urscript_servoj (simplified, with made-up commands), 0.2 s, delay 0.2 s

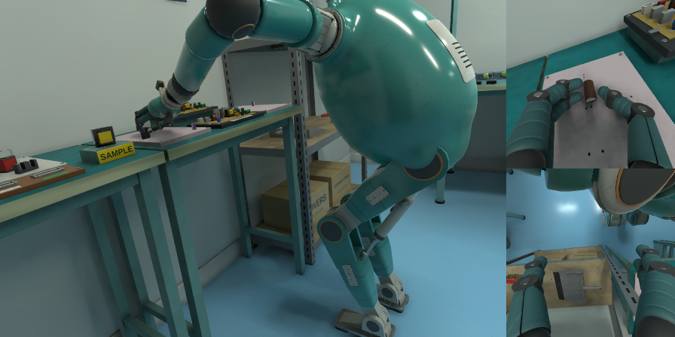R joints 73 128 2 132 -27 105 146, 221 -284 1037, -18 -1 -98, 0 100 -1, 126, tips 0 -75 146, 12 74 147, -12 74 147. L joints 145 130 -139 126 -164 25 -34, 524 470 831, 87 2 -49, -14 -95 -29, 22, tips 0 20 145, 12 -19 146, -12 -20 146. Torso joints 331. Base. Camera -328 1003 949, 62 -73 -29, -78 -62 -12
right: servoj([1.2793, 2.2258, 0.0430, 2.3102, -0.4631, 1.8400, 2.5555])
right: rq_move(0)
right: set_thumb([0.000, -0.075, 0.146])
right: set_index([0.012, 0.074, 0.147])
right: set_middle([-0.012, 0.074, 0.147])
left: servoj([2.5313, 2.2664, -2.4262, 2.1914, -2.8613, 0.4310, -0.5870])
left: rq_move(210)
left: set_thumb([0.000, 0.020, 0.145])
left: set_index([0.012, -0.019, 0.146])
left: set_middle([-0.012, -0.020, 0.146])
set_torso([0.331])
set_base([0.000, 0.000, 0.0000])

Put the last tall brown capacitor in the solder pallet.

right: servoj([1.2761, 2.2273, 0.0459, 2.3093, -0.4625, 1.8393, 2.5547])
left: servoj([2.5357, 2.2645, -2.4342, 2.1874, -2.8664, 0.4314, -0.5838])
left: rq_move(229)
left: set_thumb([0.000, 0.013, 0.145])
left: set_index([0.012, -0.020, 0.147])
left: set_middle([-0.012, -0.014, 0.147])
set_base([0.000, 0.000, -0.0001])
